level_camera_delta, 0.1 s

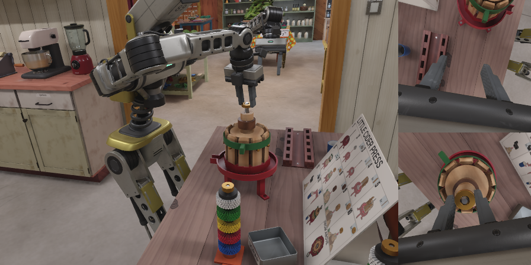R 133 325 941, 13 98 16, 76 0 -65, 32. L 246 286 1157, -11 93 -36, -96 0 29, 58. Base. Camera 1394, -2 41 91, 100 6 0

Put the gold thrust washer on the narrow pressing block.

R500504500500500500494 L500500500 B500500500
